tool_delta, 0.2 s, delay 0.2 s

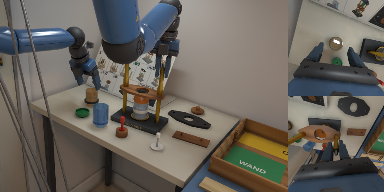R 91 320 934, 0 100 0, 98 0 -21, 22. L -191 436 1066, 17 92 35, 90 0 -44, 78. Base. Camera 540, 3 40 91, 100 -8 0

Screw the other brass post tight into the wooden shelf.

R501499501500500480508 L500500500 B500500500
